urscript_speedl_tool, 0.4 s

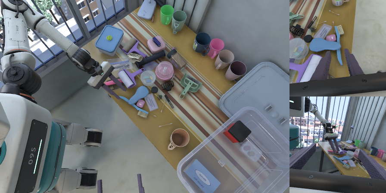R -85 722 -70, -14 7 99, 99 -5 14, 128. L -118 910 318, 57 73 -37, -54 0 -84, 41. Camera 986, 0 95 31, 100 0 0

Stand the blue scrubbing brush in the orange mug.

speedl(in_tool([0.000, 0.000, 0.000, 0.00, 0.00, 0.00]), a=5) # right
rq_move(0) # right
speedl(in_tool([-0.023, 0.002, 0.065, 0.01, -0.01, 0.02]), a=5) # left
rq_move(187) # left
